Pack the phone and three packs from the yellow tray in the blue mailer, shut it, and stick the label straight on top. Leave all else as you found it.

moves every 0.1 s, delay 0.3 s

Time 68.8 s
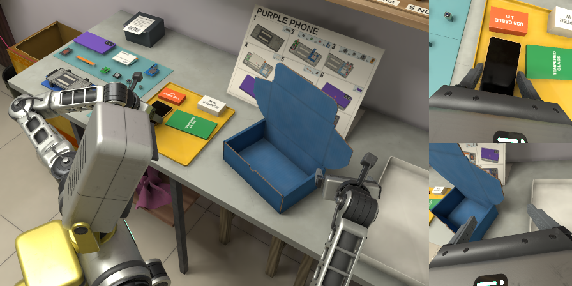C547 R578704410518556581598500479110e535709313 L449742503533582547582500443074e362717481

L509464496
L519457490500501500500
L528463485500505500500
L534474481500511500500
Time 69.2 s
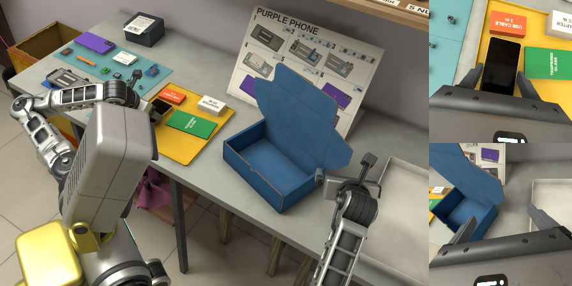C547 R578704410518556581598500479110e535709313 L449735503533582547582500443074e366716485

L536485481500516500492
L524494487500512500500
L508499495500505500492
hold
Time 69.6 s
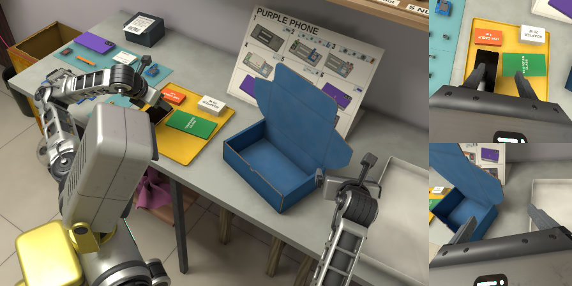C547 R578704410518556581598500479110e535709313 L462721496538582543575500434058e383712493

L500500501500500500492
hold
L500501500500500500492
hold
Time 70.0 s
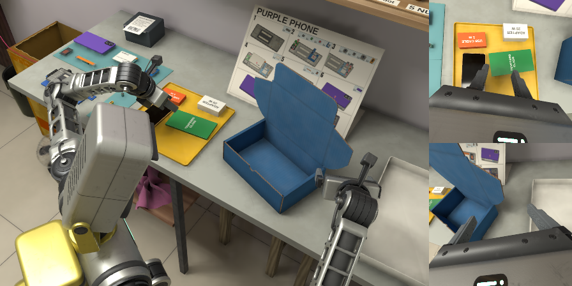C547 R578704410518556581598500479110e535709313 L466721493541582540570500428042e385711494

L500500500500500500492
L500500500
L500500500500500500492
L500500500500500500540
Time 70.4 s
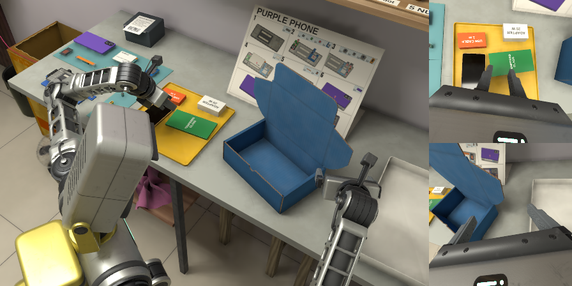C547 R578704410518556581598500479110e535709313 L466721493541582540570500428026e385711494

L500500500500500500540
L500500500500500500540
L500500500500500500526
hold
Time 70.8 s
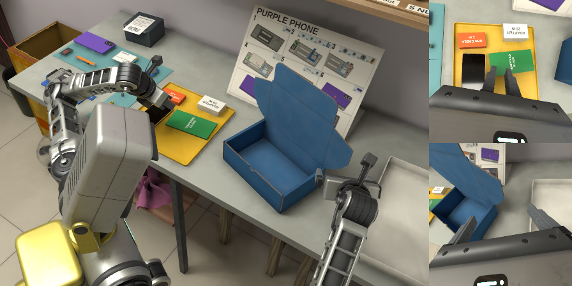C547 R578704410518556581598500479110e535709313 L466721493541582540570500428050e385711494

hold
hold
hold
L487504502500496500500
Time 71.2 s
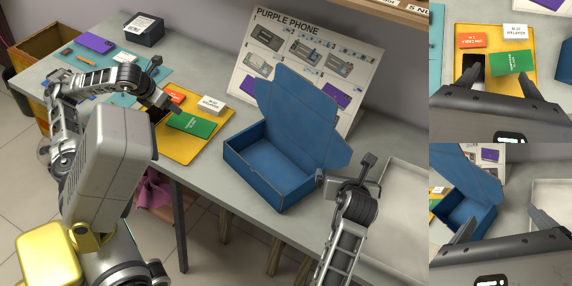C547 R578704410518556581598500479110e535709313 L466721493541582540570500428084e385711494

L474509505500492500500
L466512506500490500500
L465514507500490500500
L470519508500492500500
L479523509500494500500
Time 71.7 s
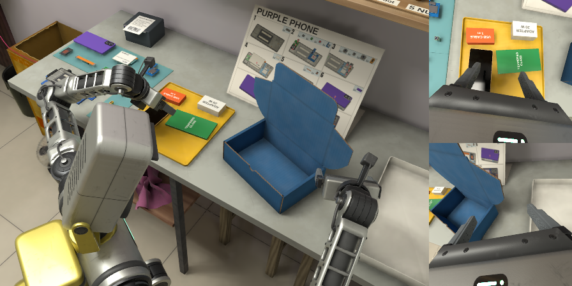C547 R578704410517556581598500479110e535709313 L457724495537582544576500435084e376713490

L489520507
L495514505
hold
L500502500
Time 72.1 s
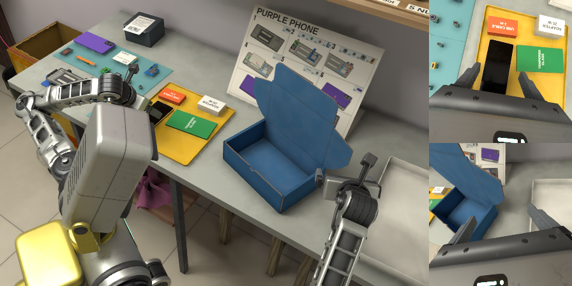C547 R578704410517556581598500479110e535709313 L447732499533582547582500443084e364716483

hold
L500500500
L500501501
L504506505
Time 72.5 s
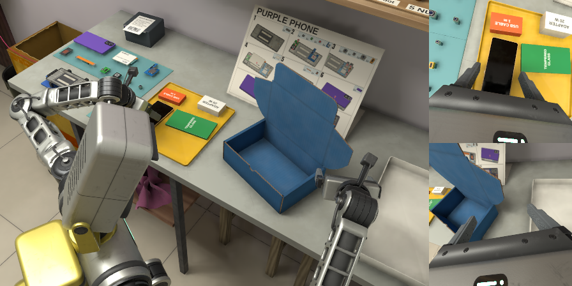C547 R578704410518556581598500479110e535709313 L447734499533582547582500442084e362716482

L507512509
L505513507
L502512503
L501510501
L500508500
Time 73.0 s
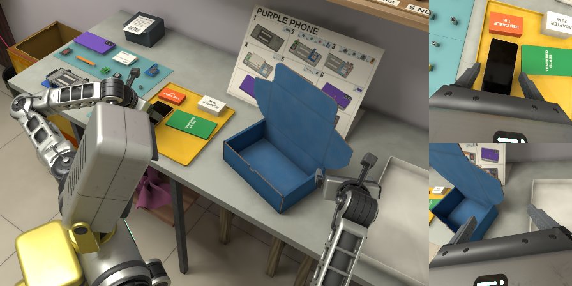C547 R578704410518556581598500479110e535709313 L449738502533582547582500442084e363716482

L500504500
L500501500
hold
hold
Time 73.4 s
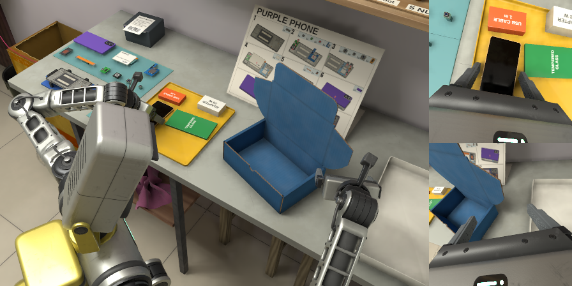C547 R578704410518556581598500479110e535709313 L449741502533582547582500442084e362716481

L500500500500500500491
hold
L500500500500500500491
hold
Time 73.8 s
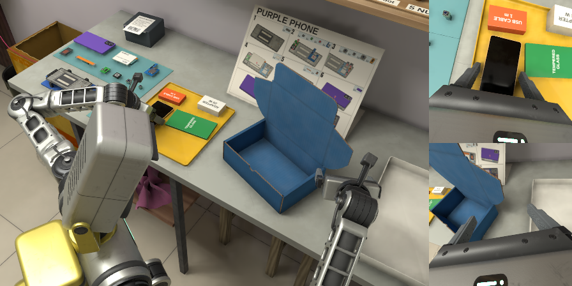C547 R578704410518556581598500479110e535709313 L449742502533582547582500442075e362716481

L500500500500500500491
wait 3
L501485500
L504469498
L513459493
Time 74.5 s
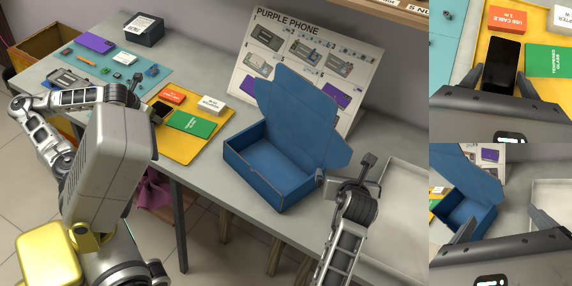C547 R578704410518556581598500479110e535709313 L449742502533582547582500442074e361716481

L523457487500502500500
L532466483500508500500
L536479481501514500500
L536490481501518499500
